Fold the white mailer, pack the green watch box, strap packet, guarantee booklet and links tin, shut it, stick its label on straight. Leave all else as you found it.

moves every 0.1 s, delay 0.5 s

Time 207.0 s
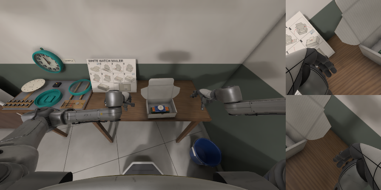C549 R598641356500600500478500598101t509491633i524611635m507605635r488607633e648537276 L474641349500600500488500401057t513486634i525412635m506413635r488412631e385603300 E500549

R496496507499502513500t501504500i500502498m500495500r500495500 L505494523500496467500t500499500m500501500r500505500
R496497508499502513500i500501499 L505495523500496467500t500495499i500504499m500503499e492517472
R496496508499502513500t501504500i500498499m500495500r500495500 L506496523499496466500t500497500i500503500m500503500e497518475
R496496507499502513500i500498500m500499500r500496500 L506496524499496466500t501496500i500505500m500505500r500504500
R496497507499502513500t500507501i500495500m500498500r500494500 L506496523500496466500t500497500i500504500r500505500
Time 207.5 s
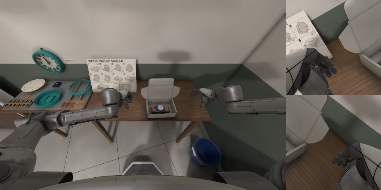C549 R596640358489599499479499598098t509494633i525607637m507609635r489610631e648538275 L477639355528596499491501400049t514480634i525416635m506415635r488416631e380605292 E500549

R496497507499502513500t500503500i500498500m500498500r500499500 L507496522500496467500i500504500m500505500r500505500
R496497507499502513500t501505500i500495500m500495500r500497500 L507497522499495467500t501497500i500504500m500505500r500505500
R496497507499502513500i500494500m500495500r500496500 L507498521499496470500t500497500i500504500m500505500r500504500
R496498507499502513500t501504500i500494500m500495500r500495500 L506499518500496474500i500504500m500504500
R495497507499502513500t501504500i500494500m500495500r500495500 L505498512500497481500t500499500i500501500m500501500
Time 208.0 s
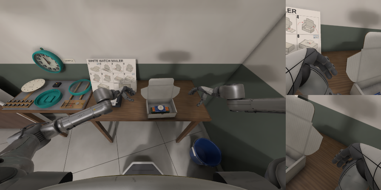C549 R594639362466594497483497598089t510500634i525605635m506604635r489602631e649543274 L483636367576565500498503400040t514477634i525421635m506420635r488421631e380615280 E500549

R495497507499503512500i500498500m500499500r500495500 L503499507500498488500t500495499i500503500m500501500
R495497507499503512500t500508500i500496500m500498500r500495500 Lt500499500i500501500m500501500
R495498507499502513500t500503500m500497500r500498500 L500499500500499498500t500498500
R495498507499502513500t501504500i500494500m500495500r500496500 Lt500501501
R495498507499502513500t501504500i500494500m500495500r500495500 Lt500499500i500501500
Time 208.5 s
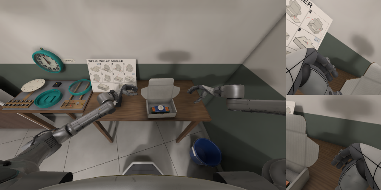C549 R591637366445583496487496599075t511506634i525596635m506597635r489597631e649550275 L488634377597522504504501400031t515473634i525426635m506426635r489427631e388624278 E500549

R495498507499502512500i500495500m500495500 Lt500501500i500500501
R494497507499502512500t501504500i500495500m500495500r500495500 Li500500501
R495497507499502513500t501504500i500495500m500495500r500496500 Lt500501500i500499500
R494498506499502513500i500495500m500495500r500495500 Li500500499
R495498507499502513500t501504500i500495500m500495500r500495500
